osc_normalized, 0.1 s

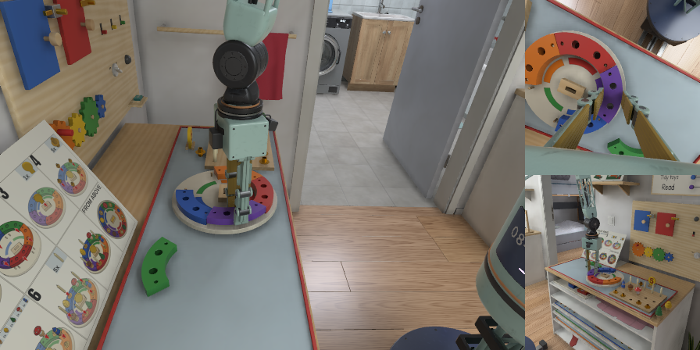R 666 -214 63, 0 0 -100, -31 95 0, 44. Base. Camera 669 435 557, -7 -85 -52, -100 5 6

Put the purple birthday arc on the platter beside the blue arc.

[0.001, 0.000, -0.016, 0.000, 0.000, 0.000, 0.60, 0.000, 0.000, 0.000]
